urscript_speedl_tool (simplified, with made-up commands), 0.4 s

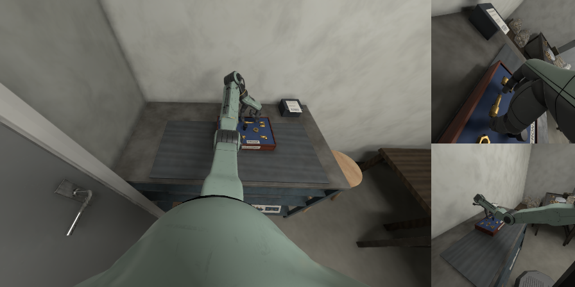R 207 603 638, 0 98 -21, 100 -1 -4, 41, tips 19 15 149, 19 95 150, 8 54 76, -14 52 68. Base. Camera 1486, 0 80 60, 100 0 0

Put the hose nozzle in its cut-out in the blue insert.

speedl(in_tool([-0.014, -0.002, -0.056, -0.01, 0.00, -0.03]), a=5)
rq_move(160)
set_thumb([0.000, 0.003, 0.000])
set_index([0.000, 0.000, 0.000])
set_middle([0.000, -0.001, 0.023])
set_ring([0.003, -0.005, 0.019])
set_base([0.000, 0.000, 0.000])
